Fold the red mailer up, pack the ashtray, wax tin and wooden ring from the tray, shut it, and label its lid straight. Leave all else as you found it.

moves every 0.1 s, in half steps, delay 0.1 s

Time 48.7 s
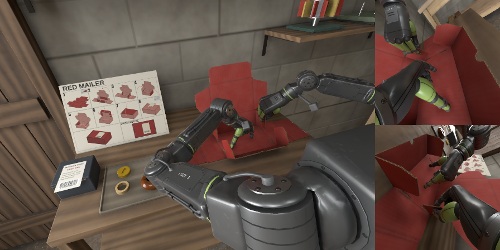C535 R575623417491592537402499478000t514540623i519552624m507545563r490543556l478542551e670586377 L547633399501600502414502449069t515511623i515399625m507457574r490460566l479461560e476602334

R503522480
R501524488t506517493
R500526494 Lt499487503
R499526498
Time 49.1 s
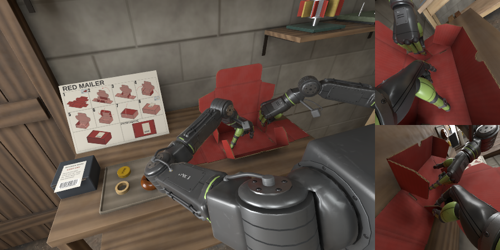C535 R576627414491592537403499478000t516540623i519552624m507545563r490543556l478542551e671588375 L547633399501600502414502449068t515511623i515399625m507457574r490460566l479461560e476602334

R500526500
R499530502
R499532502
R499528502
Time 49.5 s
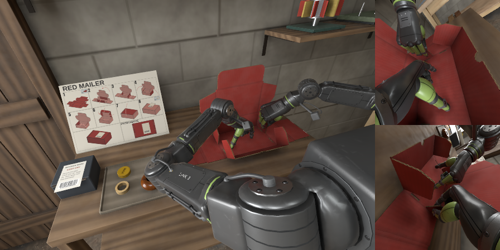C535 R576629414490592538403499478000t516539623i519551624m507545562r490543556l478542551e671589375 L547633399501600502414502449068t514511623i515398625m507457574r490460566l479461560e476602334

R501528502t502518493 Lt501487503
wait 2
Li503512503
Lt502488503
R501526504497500497500
hold
Lt502489503
Lt502490502
hold
